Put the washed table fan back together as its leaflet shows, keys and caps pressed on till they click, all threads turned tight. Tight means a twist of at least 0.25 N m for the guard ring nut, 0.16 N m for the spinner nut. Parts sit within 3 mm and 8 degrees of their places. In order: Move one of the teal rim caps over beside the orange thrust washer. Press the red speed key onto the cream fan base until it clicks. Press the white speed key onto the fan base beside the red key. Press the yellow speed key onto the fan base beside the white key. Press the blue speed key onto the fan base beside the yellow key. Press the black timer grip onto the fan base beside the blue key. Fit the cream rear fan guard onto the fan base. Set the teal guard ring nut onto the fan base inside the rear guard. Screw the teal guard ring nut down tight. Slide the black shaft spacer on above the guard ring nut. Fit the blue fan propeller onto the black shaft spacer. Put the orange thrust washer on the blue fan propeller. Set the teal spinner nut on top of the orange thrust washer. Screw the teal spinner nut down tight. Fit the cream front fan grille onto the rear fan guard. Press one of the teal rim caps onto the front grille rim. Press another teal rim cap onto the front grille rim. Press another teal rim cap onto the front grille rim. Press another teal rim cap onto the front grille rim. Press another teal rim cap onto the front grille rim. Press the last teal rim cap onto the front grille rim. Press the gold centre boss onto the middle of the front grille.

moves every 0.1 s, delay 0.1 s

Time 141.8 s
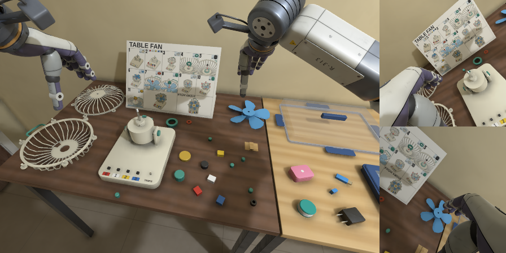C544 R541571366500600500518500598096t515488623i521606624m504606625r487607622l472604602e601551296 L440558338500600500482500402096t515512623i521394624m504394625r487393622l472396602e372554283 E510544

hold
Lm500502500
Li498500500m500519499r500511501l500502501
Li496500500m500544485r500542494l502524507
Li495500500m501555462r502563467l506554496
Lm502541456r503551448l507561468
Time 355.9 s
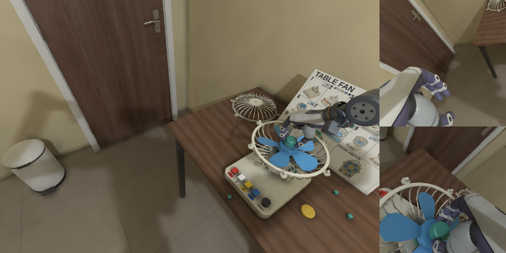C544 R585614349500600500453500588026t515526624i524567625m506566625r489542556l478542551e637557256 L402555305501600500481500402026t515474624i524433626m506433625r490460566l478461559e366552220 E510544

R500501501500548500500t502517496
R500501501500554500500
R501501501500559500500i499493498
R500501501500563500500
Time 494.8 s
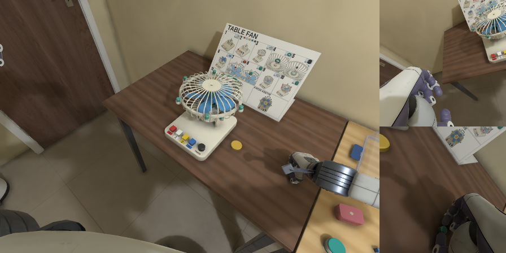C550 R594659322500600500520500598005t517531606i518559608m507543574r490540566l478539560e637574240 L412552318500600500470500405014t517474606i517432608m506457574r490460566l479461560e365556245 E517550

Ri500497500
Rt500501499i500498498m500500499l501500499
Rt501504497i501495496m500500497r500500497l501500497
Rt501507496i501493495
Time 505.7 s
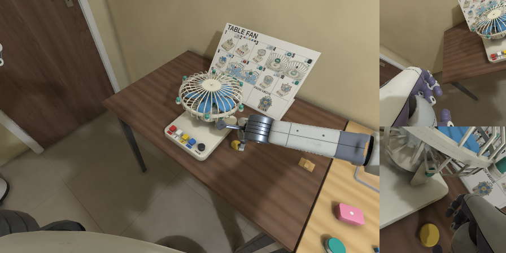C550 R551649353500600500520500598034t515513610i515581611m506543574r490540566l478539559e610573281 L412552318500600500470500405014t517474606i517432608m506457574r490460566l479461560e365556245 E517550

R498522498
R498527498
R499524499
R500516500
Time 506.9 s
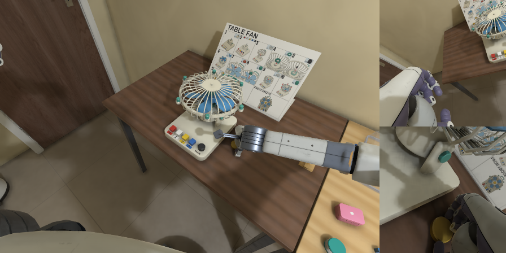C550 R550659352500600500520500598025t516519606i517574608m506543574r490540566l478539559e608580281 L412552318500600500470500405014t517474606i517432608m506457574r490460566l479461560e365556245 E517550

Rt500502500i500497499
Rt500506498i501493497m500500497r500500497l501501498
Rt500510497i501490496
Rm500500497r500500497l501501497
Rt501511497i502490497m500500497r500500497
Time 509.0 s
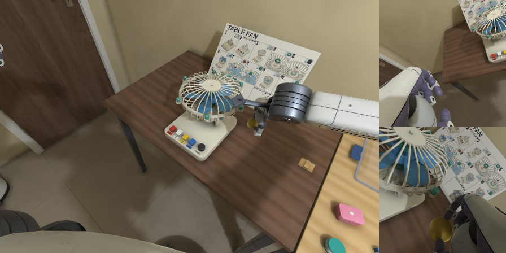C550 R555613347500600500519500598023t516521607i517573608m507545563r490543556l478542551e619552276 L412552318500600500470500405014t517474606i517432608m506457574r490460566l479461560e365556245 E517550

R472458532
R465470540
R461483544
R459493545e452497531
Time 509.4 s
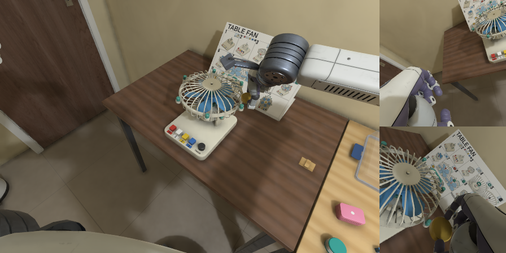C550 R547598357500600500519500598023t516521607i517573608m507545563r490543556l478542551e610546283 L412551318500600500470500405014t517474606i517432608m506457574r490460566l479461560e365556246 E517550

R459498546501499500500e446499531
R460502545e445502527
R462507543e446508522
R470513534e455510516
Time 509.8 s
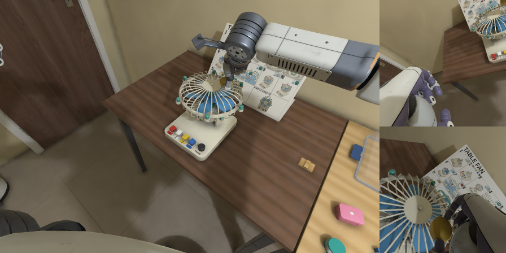C550 R532597374500600499519501598023t516521607i517573608m507545563r490543556l478542551e591546295 L412552318500600500470500405014t517474606i517432608m506457574r490460566l479461560e365556245 E517550

R483519520
R495520507
R501513501
hold
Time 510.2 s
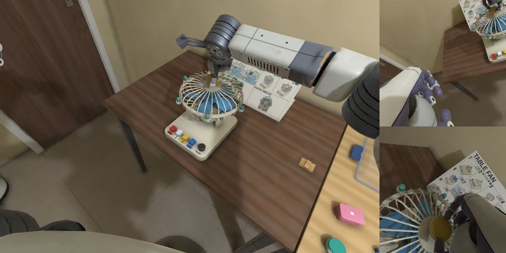C550 R524603383500600500518500598023t516521607i517573608m507545563r490543556l478542551e579550299 L412552318500600500470500405014t517474606i517432608m506457574r490460566l479461560e365556245 E517550

hold
hold
hold
hold
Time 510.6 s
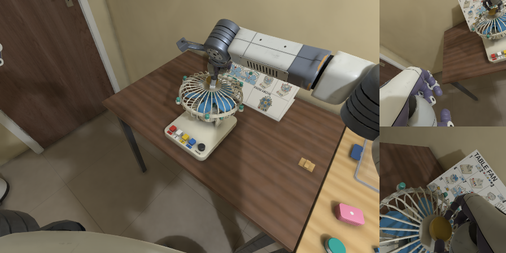C550 R524603383500600500519500598023t516521607i517573608m507545563r490543556l478542551e579551299 L412552318500600500470500405014t517474606i517432608m506457574r490460566l479461560e365556245 E517550

R500503499501500500500
R500506498502500501500
R499508498
R500506499
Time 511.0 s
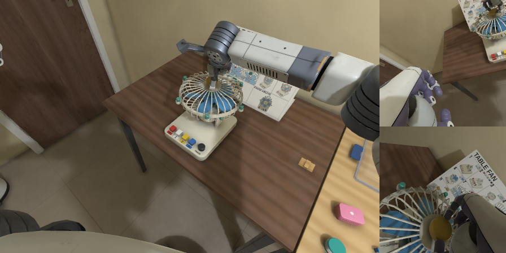C550 R524604383500600501519499598023t516521607i517573608m507545563r490543556l478542551e580551299 L412552318500600500470500405014t517474606i517432608m506457574r490460566l479461560e365556245 E517550

hold
R500501500
hold
hold
hold
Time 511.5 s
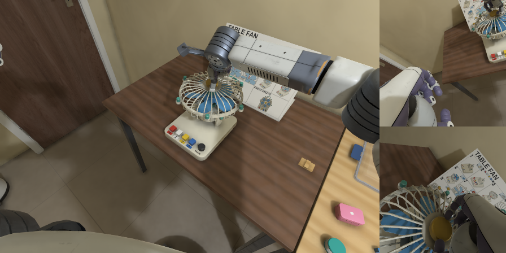C550 R524606382499600502519498598023t516521607i517573608m507545563r490543556l478542551e580552299 L412552318500600500470500405014t517474606i517432608m506457574r490460566l479461560e365556245 E517550

Rt502510497
R499500500
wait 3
R499503500t502515495i502485494
R499506500t502517494i502484493
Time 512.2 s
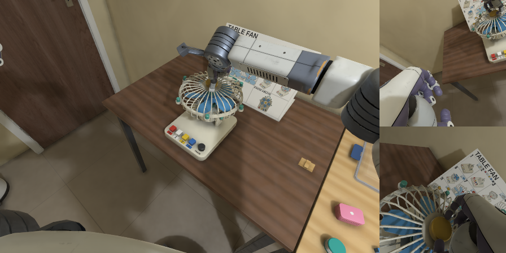C550 R524606382499600502519498598023t517521607i517573608m507545563r490543556l478542551e580552299 L412552318500600500470500405014t517474606i517432608m506457574r490460566l479461560e365556245 E517550

R500509500t503518494i503482493
R500511500
R500514500
R499517500
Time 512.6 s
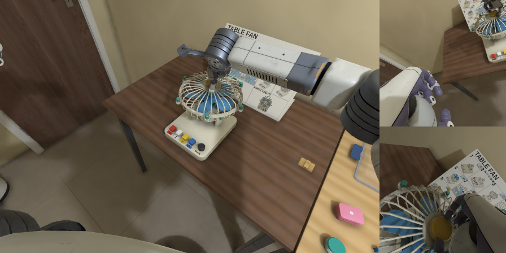C550 R524607383499600503519497598023t517521606i517573607m507545563r490543556l478542551e580553300 L412552318500600500470500405014t517474606i517432608m506457574r490460566l479461560e365556246 E517550

hold
R499515500t501518495
R499510500
R499505500
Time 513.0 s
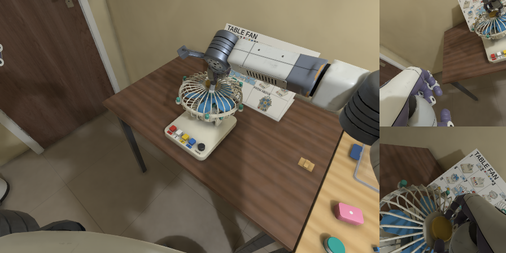C550 R524607384499600504519497598023t516521606i517573606m507545563r490543556l478542551e580554300 L412552318500600500470500405014t517474606i517432608m506457574r490460566l479461560e365556246 E517550

R499501500
R499497500
R499496500
Rt503519493
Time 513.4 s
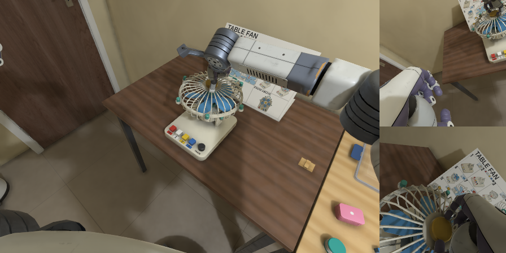C550 R524607383499600502519498598023t515520607i518572607m507545563r490543556l478542551e580553299 L412552318500600500470500405014t517474606i517432608m506457574r490460566l479461560e365556245 E517550

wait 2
Rt501510497i501491497
Rt500499500i500499500
Rt500498500i500502500
Rt499495500i500504499
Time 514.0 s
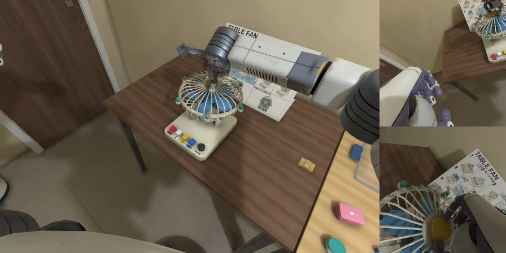C550 R523606383499600502519498598023t515520607i517572609m507545563r490543556l478542551e580553299 L412552318500600500470500405014t517474606i517432608m506457574r490460566l479461560e365556245 E517550

Rt497491505i498510503m500499503r500499502l500499501
Rt499494503m500499506r500499504l501497503
Ri498505503l500499504
Rt501500499m500500506r500499506l500499503
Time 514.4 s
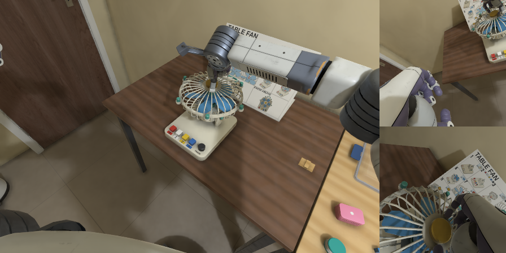C550 R523606383499600502518498598035t513513611i516580611m507544566r490542558l478541552e580553299 L412552318500600500470500405014t517474606i517432608m506457574r490460566l479461560e365556245 E517550

Ri500499500m500500506r500499505l500499505
Rt501500500r500499505
Rr500500502l501500504
Rr500500501l501500502
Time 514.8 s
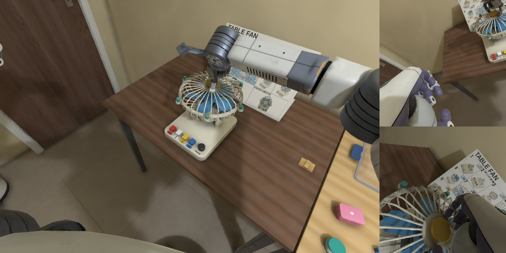C550 R523606383499600502519498598035t515512610i515581612m507543574r490540565l478539558e580553299 L412552318500600500470500405014t517474606i517432608m506457574r490460566l479461560e365556245 E517550

hold
hold
R500491500
R500481500e501488499
R500471500e502482498
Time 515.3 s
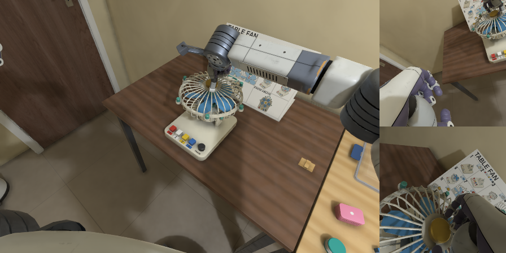C550 R523604383499600502519498598035t515512611i515581612m507543574r490540566l479539560e580552299 L412552318500600500470500405014t517474606i517432608m506457574r490460566l479461560e365556245 E517550

R500468499
R500469499
R500472500
R500482500
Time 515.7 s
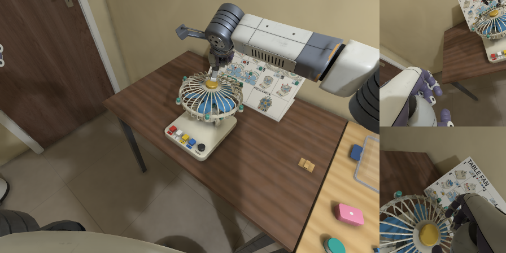C550 R524592382499600502519498598035t515512611i515581612m507543574r490540566l479539560e580545299 L412553318500600500470500405014t517474606i517432608m506457574r490460566l479461560e365556245 E517550

hold
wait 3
R501500500
R504500499500500501500
R509499497499500502500
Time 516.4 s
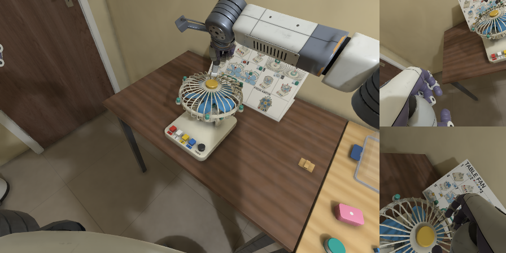C550 R524590382499600502519498598035t515512611i515581612m507543574r490540566l479539560e580544299 L412553318500600500470500405014t517474606i517432608m506457574r490460566l479461560e365556245 E517550

R515498495498501504500
R520497492497501505500
R525496489496501506500
R530495487496501506500
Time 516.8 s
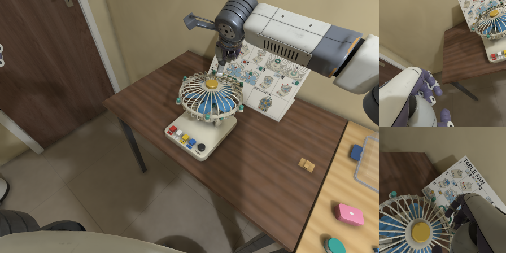C550 R528589381495600500519501598035t515512611i515581612m507543574r490540566l479539560e585545297 L412553318500600500470500405014t517474606i517432608m506457574r490460566l479461560e365556245 E517550

R535493484496501507500e537509484
R539490481497501508500
R543488478497501509500
R547486474498500509500
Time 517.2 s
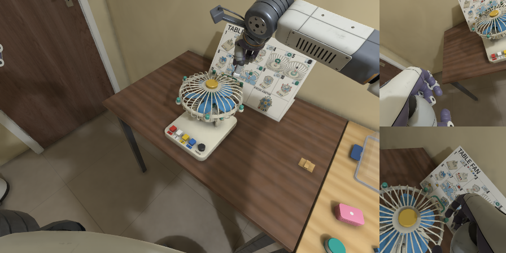C550 R542586373485599496520508598035t515512611i515581612m507543574r490540566l479539560e603548289 L412552318500600500470500405014t517474606i517432608m506457574r490460566l479461560e365556245 E517550

R550484469498500508500e547512466
R552482465499501508500e547512461 Le500500502
R554481461500501507500e546512455
R555480457501501506500e545509449
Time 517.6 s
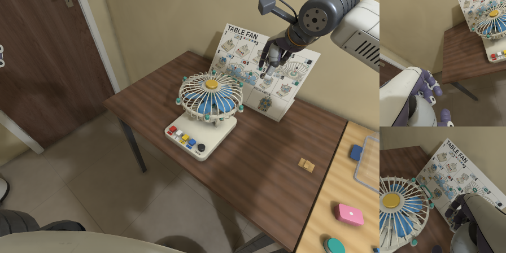C550 R560580362474596495520511597035t515512611i515581612m507543574r490540566l479539560e620552274 L412553318500600500470500405014t517474606i517432608m506457574r490460566l479461560e365557245 E517550

R554479452502501504500e542507445
R552479447502501503500e537507441
R550480443503501501500e533506438 Le500502502
R546482441503501499500e528504436
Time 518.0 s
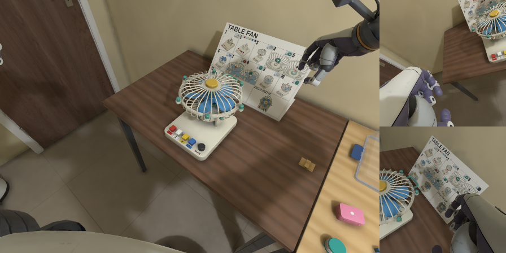C550 R580571343469595498521509597035t515512611i515581612m507543574r490540566l479539560e635554252 L412552318500600500470500405014t517474606i517432608m506457574r490460566l479461560e365556246 E517550

R542483439503501497500e523501434 Le500497496
R537486438502501496500e517501435
R532487438502501494500
R526490440501501493500
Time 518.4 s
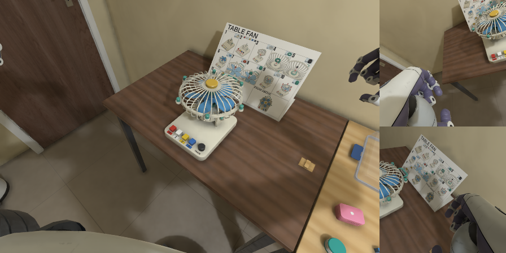C550 R594566323472596503523504597035t515512611i515581612m507543574r490540566l479539560e641555233 L412552318500600500470500405014t517474606i517432608m506457574r490460566l479461560e365556245 E517550

R521492442500501492500
R516494445499501491500
R512496449499501491500
R509498454498501491500
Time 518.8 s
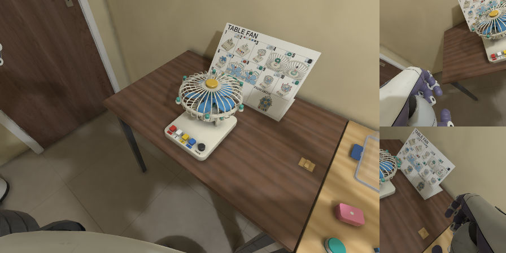C550 R602563301482598505525500597035t515512611i515581612m507543574r490540566l479539560e642552210 L412552318500600500470500405014t517474606i517432608m506457574r490460566l479461560e365556245 E517550

R506500459498501492500
R504500465497501492500
R502500470497501493500e491494472
R502501476498501494500e492494477
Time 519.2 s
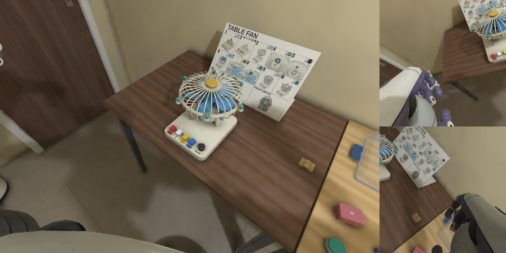C550 R605563284494600502527499596035t515512611i515581612m507543574r490540566l479539560e638550192 L412552318500600500470500405014t517474606i517432608m506457574r490460566l479461560e365556245 E517550

R501502482498501496500e493494481
R501501488498501497500e496496488
R500500494e499498495
hold
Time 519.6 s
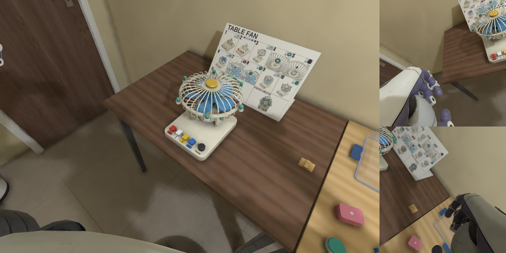C550 R606563277500600500528500596035t515512611i515581612m507543574r490540566l479539560e636548186 L412552318500600500470500405014t517474606i517432608m506457574r490460566l479461560e365556245 E517550

hold
hold
hold
Re498495497
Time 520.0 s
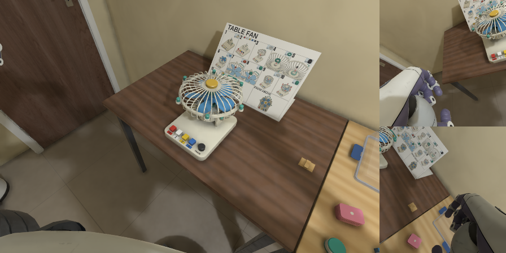C550 R606563277500600500528500596035t515512611i515581612m507543574r490540566l479539560e637548186 L412552318500600500470500405014t517474606i517432608m506457574r490460566l479461560e365556245 E517550

hold
Re496488491
Re495486489
Re493482488
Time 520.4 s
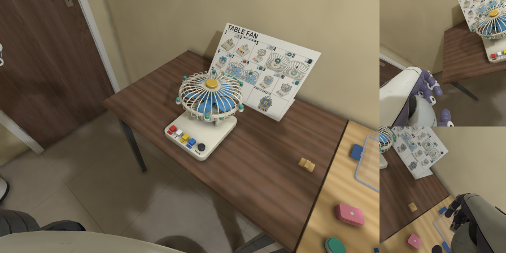C550 R606563277500600500528500596035t515512611i515581612m507543574r490540566l479539560e635544184 L412552318500600500470500405014t517474606i517432608m506457574r490460566l479461560e365556245 E517550

Re492481489
Re490477486
Re488474485
hold
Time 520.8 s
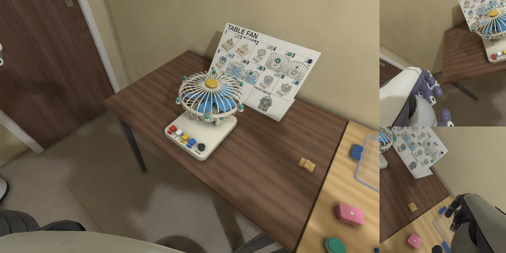C550 R606563277500600499528500596035t515512611i515581612m507543574r490540566l479539560e633539181 L412552318500600500470500405014t517474606i517432608m506457574r490460566l479461560e365556245 E517550

Re494488493
hold
hold
hold
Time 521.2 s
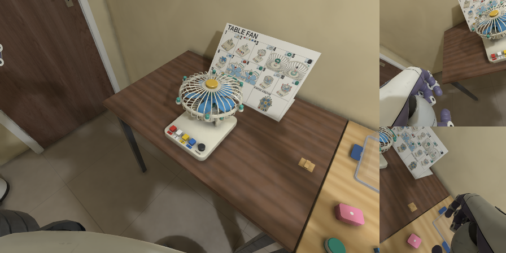C550 R606563277500600500528500596035t515512611i515581612m507543574r490540566l479539560e630533178 L412552318500600500470500405014t517474606i517432608m506457574r490460566l479461560e365556245 E517550

R507504491
R515509482
R523513470
R527516464
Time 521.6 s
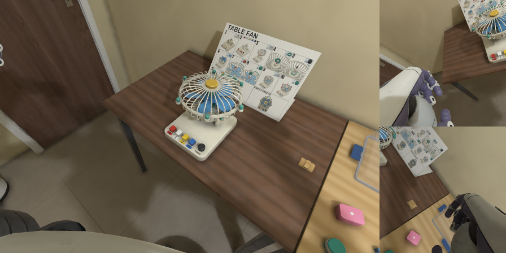C550 R611566271500600499528501596035t515512611i515581612m507543574r490540566l479539560e623531168 L412552318500600500470500405014t517474606i517432608m506457574r490460566l479461560e365556245 E517550

R530518461501501500500
R531521461
R530523463500501500500
R528526466500501500500
